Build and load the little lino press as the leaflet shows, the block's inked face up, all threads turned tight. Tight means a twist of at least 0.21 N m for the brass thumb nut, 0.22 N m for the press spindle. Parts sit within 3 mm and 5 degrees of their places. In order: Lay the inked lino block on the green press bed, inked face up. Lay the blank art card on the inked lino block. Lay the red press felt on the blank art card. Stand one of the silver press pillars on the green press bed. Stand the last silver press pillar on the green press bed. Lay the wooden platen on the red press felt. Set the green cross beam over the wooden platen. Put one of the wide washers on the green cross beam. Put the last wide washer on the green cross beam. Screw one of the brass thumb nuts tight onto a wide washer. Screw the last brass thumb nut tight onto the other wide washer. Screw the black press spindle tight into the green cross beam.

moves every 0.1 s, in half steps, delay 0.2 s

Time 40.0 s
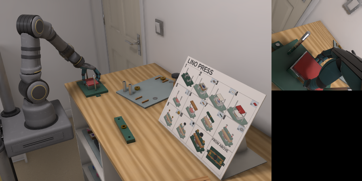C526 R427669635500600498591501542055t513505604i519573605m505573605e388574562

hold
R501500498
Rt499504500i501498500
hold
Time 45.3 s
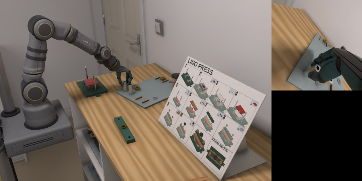C526 R473666613500600500587501549013t513524605i520550606m505551605e399575560

Rt500506499i500496499m500499499
Rt500509498i499494499m500499498
R500498500t500507499i499496499
R500484500i499496499m500497499
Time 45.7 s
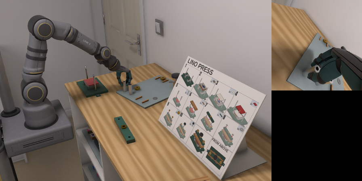C526 R473666613500600500587501549012t513525605i520550605m505549606e399575560

R499468502t501507498m500496498
R485448509500496500500t501508498
R466436524500490500500
R433434547500480500500
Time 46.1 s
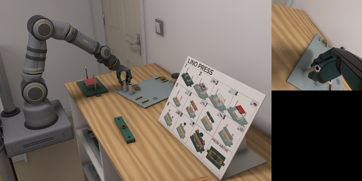C526 R473664614500600500587501549011t513525605i520549606m506549605e397575559

R404438567500474500500
R385444581500468500500
R376444588500466500500
R374446588500464500500t501509497i499495498
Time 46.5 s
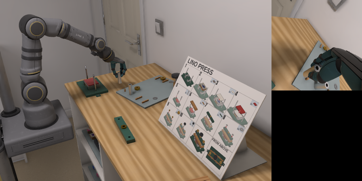C526 R462654621500600500582500558011t513525605i520549606m506549605e388573557

R373446590502464501500t501510497i499494498
R374446588501464503500t501511497m499495498
R374446588501464503500
R379452584499466502500
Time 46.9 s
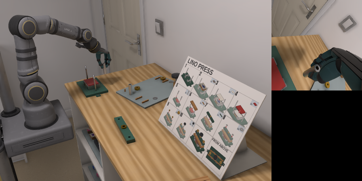C526 R442645636501600500569500572011t513526604i520549605m506549605e381572555

R390460577500468500500
R420484556500478500500
R453508534502486501500
R479518515t501508498m500497499
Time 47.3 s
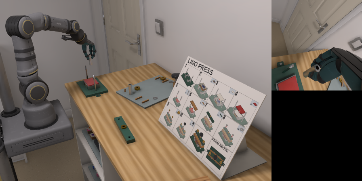C526 R423638649501600499555500584010t513526604i520549606m505549605e381572556

R492516505t501507498i499495498
hold
hold
Ri499496499
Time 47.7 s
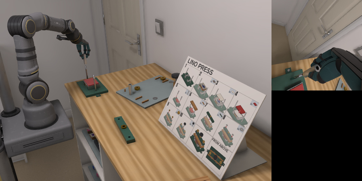C526 R419640652500600500551500586011t513526604i520549605m505549605e382573557

hold
R503500499
hold
hold
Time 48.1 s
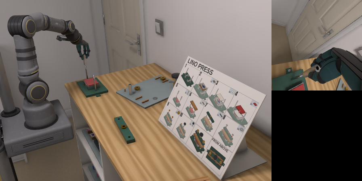C526 R419640652500600500551500586011t513526604i520549606m505549605e382573557

R502502497504500505500
R502502497508500510500
R503504495509500508500
R504504498
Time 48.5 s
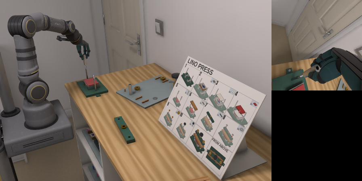C526 R419641652498600501551500586011t513526604i520549606m505549605e381572557

R504506498503500502500
R503506499
R503508499
R501508498
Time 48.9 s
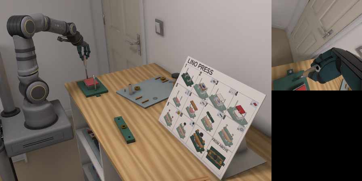C526 R419642652496600504551498586011t513526604i520549606m505549605e381572557

R501512498
R501514498
hold
hold
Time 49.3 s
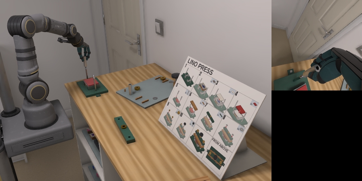C526 R419644652496600504551498586011t513526604i520549606m505549605e382572557

hold
hold
R503514499
R503532499
R503556499
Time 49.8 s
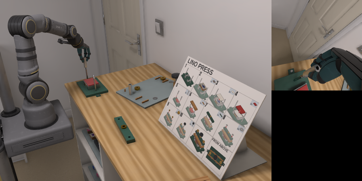C526 R419644652496600504551498586011t513526604i520549606m505549605e382573557

R503572499
R501578498
R501574498
R501558498
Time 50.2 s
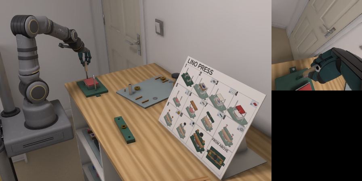C526 R419653652496600504551498586011t513526604i520549606m505549605e386573560

R501540498
R501526498
R501518498
R501516498
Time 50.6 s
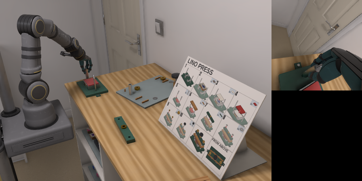C526 R419662652496600504551498586011t513526604i520549606m505549605e389574563

R501516498
hold
hold
hold
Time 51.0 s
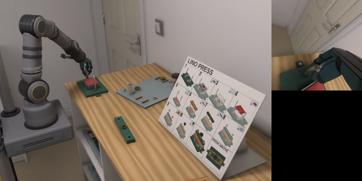C526 R419665652496600504551498586011t513526604i520549606m505549605e390574564

hold
hold
Rt500504499i500497499m500499499
R503498499t500499500i500499500m500499500
R503496499i500501500m500501500
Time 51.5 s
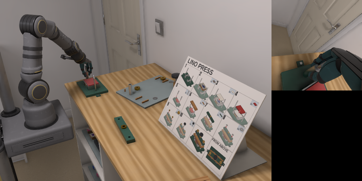C526 R419665652496600504551498586011t513526604i520549606m505549605e390574565

R503492499t500499500i500502500m500502500
R503476499t500498500i500503500m500503500
R503458499t500497500i500503500m500503500
R505432496t500492500i500510500m500509500
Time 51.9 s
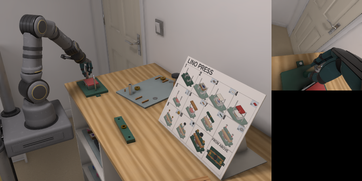C526 R419665652496600504551498586015t512524604i520551606m505551605e390574564

R510412492500502500500t500490500i500513500m500512500
R524402480500508500500t500494500i500510500
R544408464497514501500
R574432442497524501500
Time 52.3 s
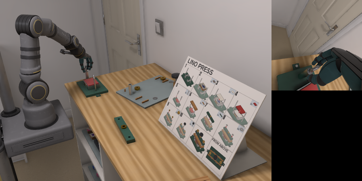C526 R420654651496600504552498585033t512516605i520562606m505561605e385573559

R598460422497532501500
R618484409496538500500
R625500402496540500500
R629508399497540498500
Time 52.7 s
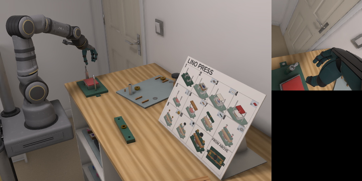C526 R431644642496600504563499578037t512514604i520565606m505564605e380572555

R630510398497542498500
R630512398497542498500
R630510398495542497500
R629510399495542497500
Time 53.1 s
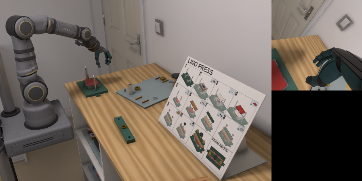C526 R451645627498600503578500562037t512514604i520565606m505564605e382572555

R625514402495540497500
R611532414497536498500
R590550429497528498500
R558558453498518499500
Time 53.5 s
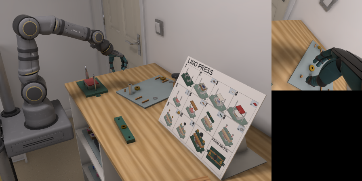C526 R471647611499600501590501543037t512514604i520565606m505564605e390573556

R530554474499510497500
R512538489
R505524496
hold
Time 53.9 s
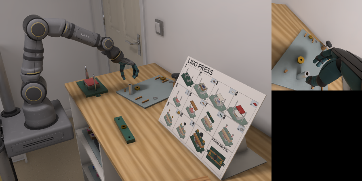C526 R481655604500600500594500534037t512514604i520565606m505564605e396574557

hold
hold
hold
R501516498t501502500i500498499m500498500
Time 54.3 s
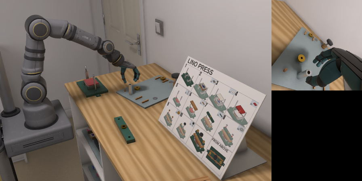C526 R481658603500600500594500533037t512514604i520565606m505564605e397574558

R501532498e520506498
R500542500e523506500
R500540500501500503500e522506502
R500532500
R500526500
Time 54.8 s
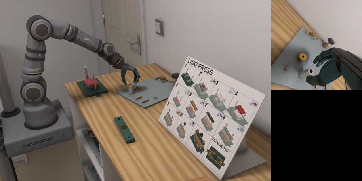C526 R481662603500600500594500533034t513516604i520563605m505563605e400575558

R501518498
hold
hold
hold
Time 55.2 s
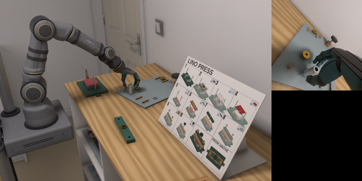C526 R481666603499600500594501533034t513516604i520563605m505562605e401576558

hold
Rt500502500i500498500m500498500
Rt500505500i500496500m500495500
hold
Rt500504500i500496500m500495500
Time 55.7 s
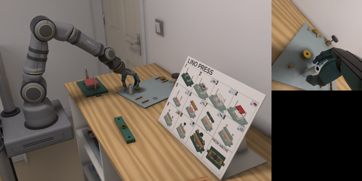C526 R481667603499600500594501533030t513518605i520561605m505560605e402576558

Rt500504500i500497500m500495500
Rt500504500i500496500m500495500
Rt500504500m500495500
Rt500504500i500496501m500495500
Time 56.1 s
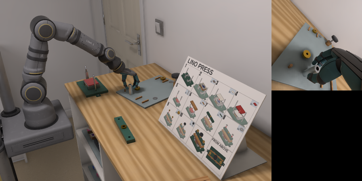C526 R481667603499600500594501533020t513523605i520556605m505554605e401576558

Rt500505500m500495500
Rt499500500i500495500m500495500
Ri500493500m500501500
hold
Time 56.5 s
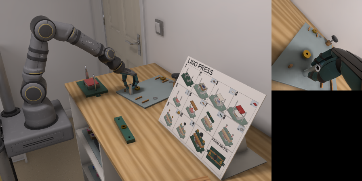C526 R481667603499600500594501533013t513525605i520552606m505550606e401576558

Ri500494499
Rt501507499i499498499m500496499
Rt502511497i499497498m500494498
Rt502508498i499499499m500496499
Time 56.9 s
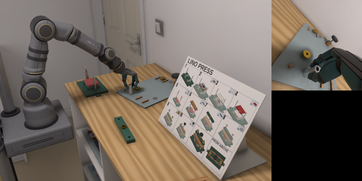C526 R481667603499600500594501533012t512524605i521548606m505550605e401576558

R500496500t501508498i499497499
R500484500t500508498i499495499m500496499
R498468499500502500500t500509498i499495498m500495498
R486448503500508500500
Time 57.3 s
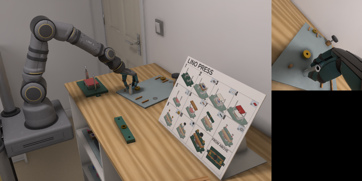C526 R481666603499600500594501533011t513526605i521549606m505549606e401576558

R468434510500518500500
R432430521500534500500t501510497
R401430530500552500500
R379430535500564500500
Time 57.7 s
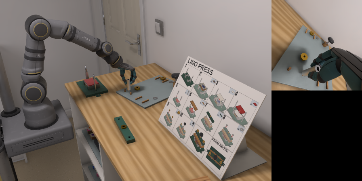C526 R476657605499600500597501526011t513526605i521549605m505549605e394574557

R368430538498570499500t501511496i498494498m500494497
R365430538498574499500
R365430538498574499500t501512497
R371438537500570500500
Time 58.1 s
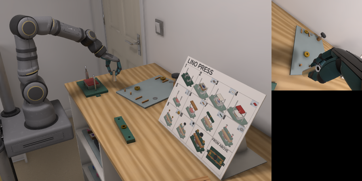C526 R456646611499600500600501490010t513526604i520549605m506549605e382572555

R383448533500562500500t501512497
R414476524500544500500
R449504513499526502500
R477516507
